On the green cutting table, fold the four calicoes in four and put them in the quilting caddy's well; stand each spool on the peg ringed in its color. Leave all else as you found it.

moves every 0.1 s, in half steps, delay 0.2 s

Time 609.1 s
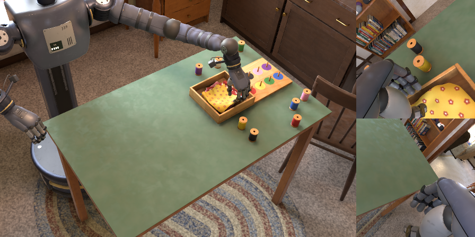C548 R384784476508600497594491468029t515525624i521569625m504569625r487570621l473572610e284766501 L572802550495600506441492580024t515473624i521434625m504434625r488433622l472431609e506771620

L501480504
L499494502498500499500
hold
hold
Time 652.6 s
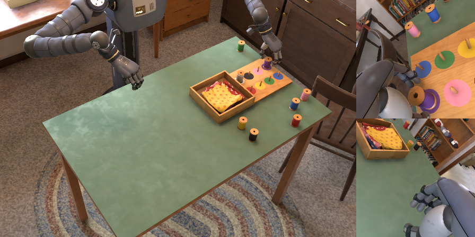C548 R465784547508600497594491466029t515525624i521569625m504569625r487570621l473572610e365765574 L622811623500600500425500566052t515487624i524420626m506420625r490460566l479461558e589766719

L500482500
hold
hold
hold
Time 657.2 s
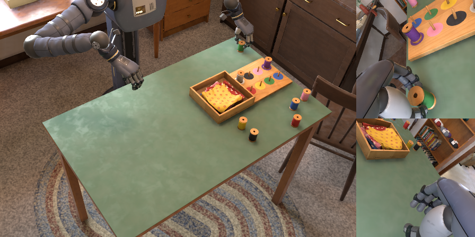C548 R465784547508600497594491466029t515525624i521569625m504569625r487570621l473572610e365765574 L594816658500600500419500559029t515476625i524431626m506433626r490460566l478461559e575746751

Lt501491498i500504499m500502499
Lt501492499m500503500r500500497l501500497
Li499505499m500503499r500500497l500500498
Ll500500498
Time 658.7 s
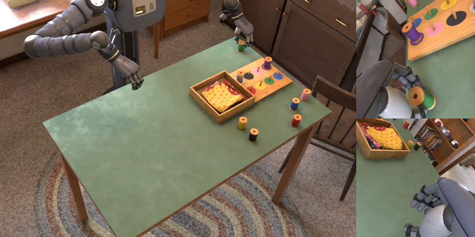C548 R465784547508600497594491466029t515525624i521569625m504569625r487570621l473572610e365765574 L594816658500600500419500559027t515476624i524433625m507434625r490458556l478459552e575746751

L503462491500504500500e497506503
L509454480
L515450469
L519450458502504501500
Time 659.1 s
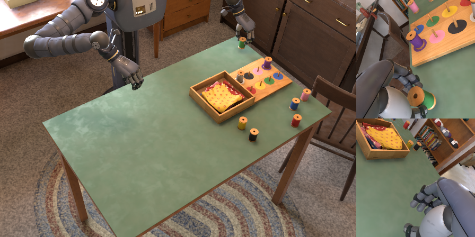C548 R465784547508600497594491466029t515525624i521569625m504569625r487570621l473572610e366766574 L595809656500600500421500561027t515476624i524433625m507434625r490457556l478458551e575746752

L521456450
L524462443500504500500
L527468440
L528474438500502500500
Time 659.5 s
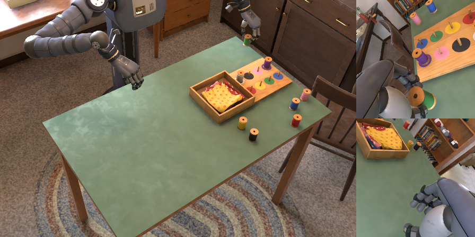C548 R465784547508600497594491466029t515525624i521569625m504569625r487570621l473572610e366766574 L599798647500600500422500562027t515476624i524433625m507434625r490457556l478458551e580751745

L528480436500502500500
L528486436501504498500
L529490434e522516429
L529492434498502499500e518508434
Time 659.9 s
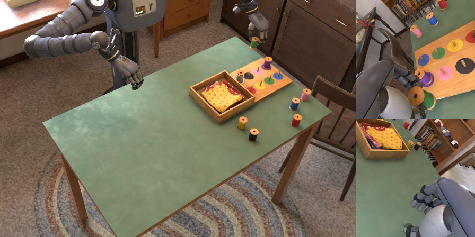C548 R465784547508600497594491466029t515525624i521569625m504569625r487570621l473572610e366766574 L605793634499600500423499564027t515476624i524433625m507434625r490457556l478458551e586757732

L529496434498502499500t502491498e514512433
L529502434500504500500t502490498e512514428
L530508432t502491498e509512431
L532510433499502497500
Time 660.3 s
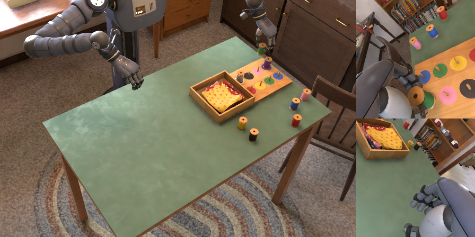C548 R465784547508600497594491466029t515525624i521569625m504569625r487570621l473572610e366765574 L612791620499600500424499566027t515475624i524433625m507434625r490457556l478458551e591760717

L528516436499502497500t501490498i499506499m499504499
L526524441501504498500t501489498
L525530445t501488497i499507498
L519534458t501487497i499508498m500505498
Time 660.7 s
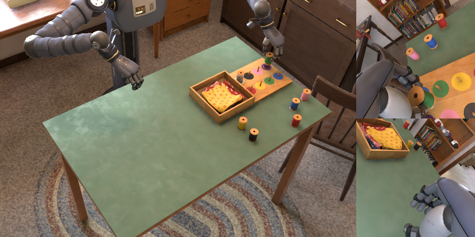C548 R465784547508600497594491466029t515525624i521569625m504569625r487570621l473572610e366766574 L618793606499600501426499567027t516475624i524433625m506434625r490457556l478458551e592763703

L512536470498500499500i499509498m500506498
L507530486t500490498i499507499m500505499
L503524492t500492498m500503499
L501514498
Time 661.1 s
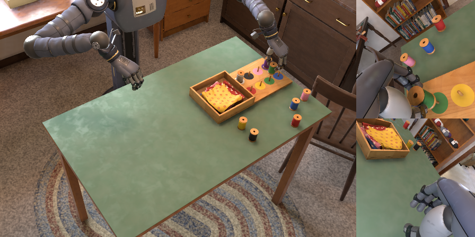C548 R465784546508600497594491466029t515525624i521569625m504569625r487570621l473572610e366766574 L622800598499600501427499568026t516475624i525433626m506434625r490457556l478458551e591766694

Lt501491498
Li499506498
hold
hold
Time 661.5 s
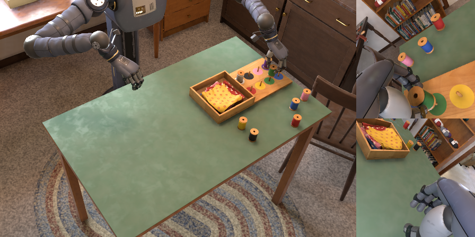C548 R465784547508600497594491466029t515525624i521569625m504569625r487570621l473572610e366766574 L622802598500600500427500568026t515475624i525434626m506434625r490457556l478458551e591767693

L500504500
L499506497
L499510497
L498514499500502500500
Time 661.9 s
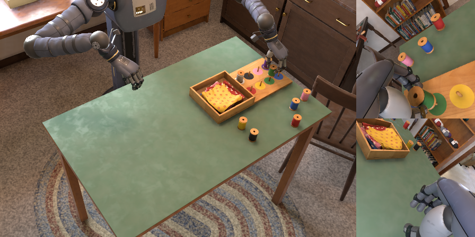C548 R465784547508600497594491466029t515525624i521569625m504569625r487570621l473572610e366766574 L622803598500600500427500568026t515475624i525434625m506434625r490457556l478458551e591767693

L500514500
L500514500
L500512500
L500514500
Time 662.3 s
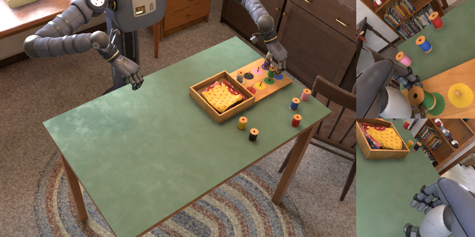C548 R465784547508600497594491466029t515525624i521569625m504569625r487570621l473572610e366766574 L622805597500600500427500569026t515475624i525434625m506434625r490457556l478458551e591768693

L500514500
L498514499
L498514499
L500514500
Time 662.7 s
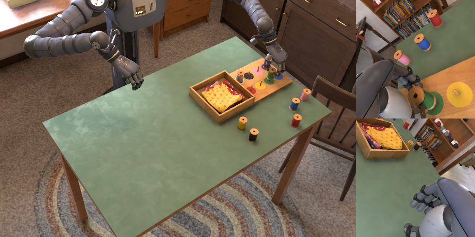C548 R465784547508600497594491466029t515525624i521569625m504569625r487570621l473572610e366766574 L622807597500600500427500569026t515475624i525434625m506434625r490457556l478458551e591769694

L500514500
L500512500
L501512498
L501514498
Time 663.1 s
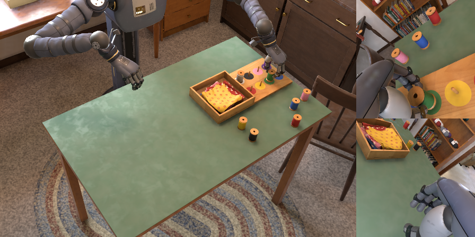C548 R465784547508600497594491466029t515525624i521569625m504569625r487570621l473572610e366766574 L622810598500600500427500569026t515475624i525434625m506434625r490457556l478458551e590770694

L500512500
hold
L498504499
L498504499
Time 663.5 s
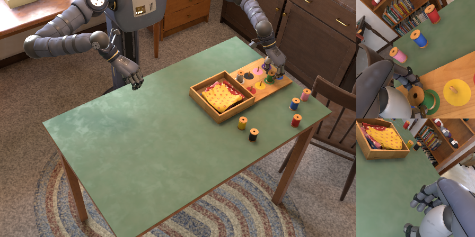C548 R465784547508600497594491466029t515525624i521569625m504569625r487570621l473572610e366766574 L622812597500600500427500569026t515475624i525434625m506434625r490457556l478458551e590771694

hold
Lt500494499i499503499m501502500
Lt500499500i500501500m500501500
Lt500501500i500499500m500499500
Lt500503500i500498500m499497500
Lt500504500i500496500m500496500
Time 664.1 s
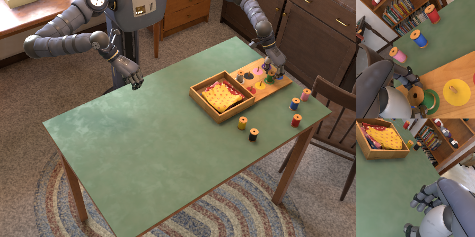C548 R465784547508600497594491466029t515525624i521569625m504569625r487570621l473572610e366766574 L622812597500600500427500569028t515476624i525433626m506434625r490457556l478458551e590771694

Lt500506500i500492500m500492500r500501501l500501501
Lt500509500i500489500m500489500r500501502l500500503
Lt500507500i499491500m500491500r500502506l500501504
Lt500504500m501495500r500501504l501502506
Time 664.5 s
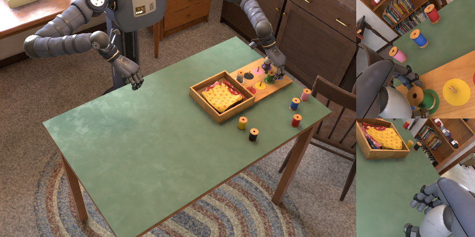C548 R465784547508600497594491466029t515525624i521569625m504569625r487570621l473572610e366766574 L622812597500600500427500569036t515480624i525428626m506429625r490457556l478458551e590771694

Lr500501506
Lr500501505l501500502
Ll500500502
L500498500
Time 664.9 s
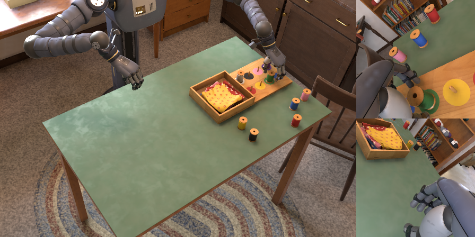C548 R465784547508600497594491466029t515525624i521569625m504569625r487570621l473572610e366766574 L622812597500600500427500569052t515487624i524420626m506420625r490459563l478460558e590771694

L500492500r500500501
L500482500l501501501
L500472500e504480499
L503466499500496500500
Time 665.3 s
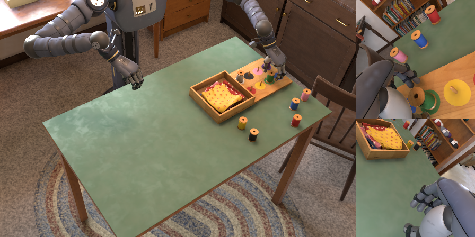C548 R465784547508600497594491466029t515525624i521569625m504569625r487570621l473572610e366766574 L622811597500600500427500569052t515487624i524420626m507420625r490460566l478460559e590771694

L504464499500486500500
L511464499500478500500
L523466501500474500500
L533470503500474500500
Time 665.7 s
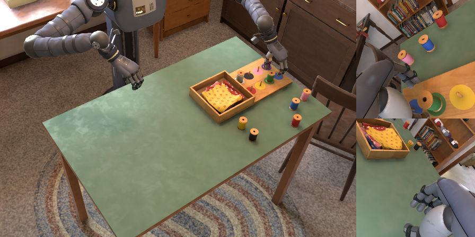C548 R465784547508600497594491466029t515525624i521569625m504569625r487570621l473572610e366766574 L623804598500600500424500565052t515487624i524420626m507420625r490460566l479461560e591767693

L541480504500476500500
L546486503501476498500
L547492504500474500500
L546496503500478500500
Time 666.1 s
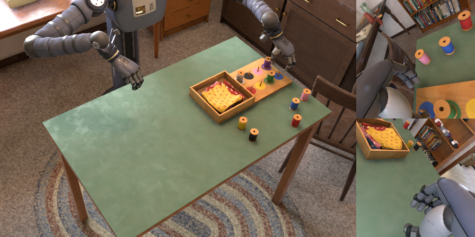C548 R465784547508600497594491466029t515525624i521569625m504569625r487570621l473572610e366766574 L631797598500600500412500548052t515487624i524420626m507420625r490460566l479461560e591765689

L544498502500484500500
L535500502501492498500
hold
L504502499
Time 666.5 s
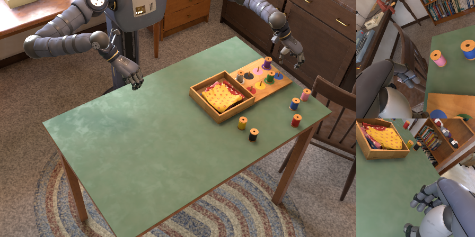C548 R465784547508600497594491466029t515525624i521569625m504569625r487570621l473572610e366766574 L639796599499600500407499536052t515487624i524420626m507420625r490460566l479461560e590763683

hold
hold
B503500500
B513500500
B528500500
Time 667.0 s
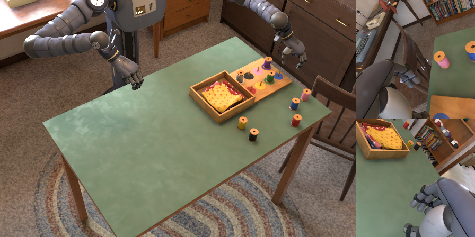C548 R465784547508600497594491466029t515525624i521569625m504569625r487570621l473572610e366765574 L642796599500600500406500535052t515487624i524420626m507420625r490460566l479461560e590763682

B542500500
B551500500
B553500500
B547500500
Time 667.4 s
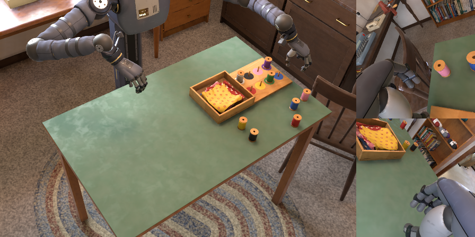C548 R471783539508600496594491466029t515525624i521569625m504569625r487570621l473572610e371765565 L647795592500600499406501535052t515487624i524420626m507420625r490460566l479461560e596763674

B535500500
B519500500
hold
hold
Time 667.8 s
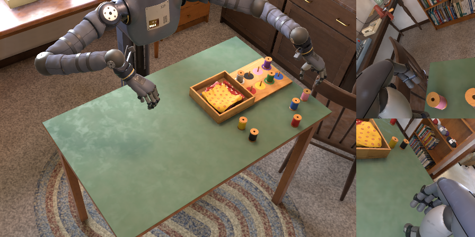C548 R482785522508600497594492466029t515525624i521569625m504569625r487570621l473572610e383766549 L658797575500600500406500535052t515487624i524420626m507420625r490460566l479461560e607763658

hold
hold
hold
hold
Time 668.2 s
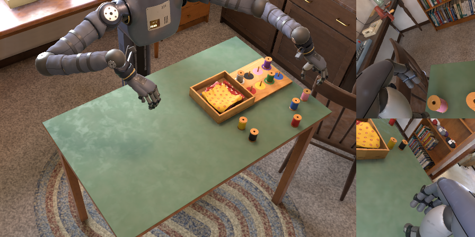C548 R483784521508600497594491466029t515525624i521569625m504569625r487570621l473572610e384765548 L659796574500600500406500535052t515487624i524420626m507420625r490460566l479461560e608763657

hold
hold
hold
hold
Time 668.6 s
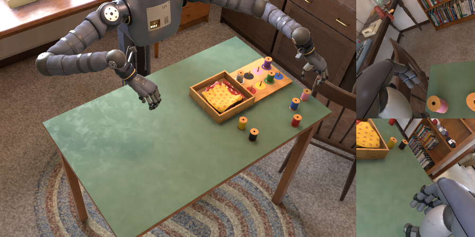C548 R483784521508600497594491466029t515525624i521569625m504569625r487570621l473572610e384766548 L660796573500600500406500535052t515487624i524420626m507420625r490460566l479461560e608763657

L502518501
L502534501
L504544501
L504548499
